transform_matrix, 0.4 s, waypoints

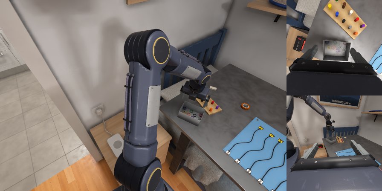R 418 -94 260, 24 97 -7, 96 -23 14, 110. L 505 404 109, 23 10 -97, 49 -87 3, 110. Camera 40 71 698, 31 61 -73, 88 -47 -2
right matrix: -0.115 0.964 0.240 0.418 0.099 -0.229 0.968 -0.094 0.988 0.135 -0.069 0.260; gripper: 0.110
left matrix: 0.840 0.493 0.229 0.505 0.483 -0.870 0.101 0.404 0.249 0.026 -0.968 0.109; gripper: 0.110

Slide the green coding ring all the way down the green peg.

right matrix: -0.116 0.964 0.239 0.418 0.099 -0.229 0.968 -0.094 0.988 0.136 -0.069 0.260
left matrix: 0.856 0.488 0.172 0.509 0.480 -0.873 0.084 0.402 0.192 0.011 -0.981 0.099; gripper: 0.050
